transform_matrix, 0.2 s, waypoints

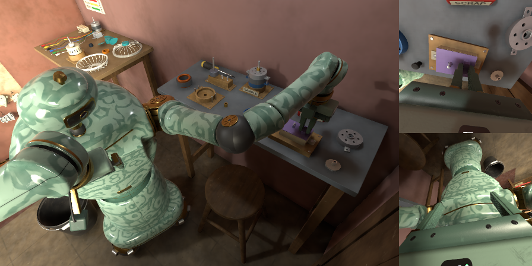R 367 3 202, -52 0 -86, -1 -100 0, 110. L 456 614 70, 0 0 -100, 95 31 1, 13. Base. Camera 738 112 610, -62 28 -73, 50 86 -10
right matrix: 0.856 -0.007 -0.516 0.367 -0.008 -1.000 0.001 0.003 -0.516 0.003 -0.856 0.202; gripper: 0.110
left matrix: -0.314 0.950 0.005 0.456 0.950 0.314 0.002 0.614 0.001 0.005 -1.000 0.070; gripper: 0.013
base: 0.000 0.000 0.000

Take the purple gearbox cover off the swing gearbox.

left matrix: -0.313 0.950 0.005 0.456 0.950 0.313 0.001 0.614 0.000 0.006 -1.000 0.073; gripper: 0.000
base: 0.000 0.000 -0.001
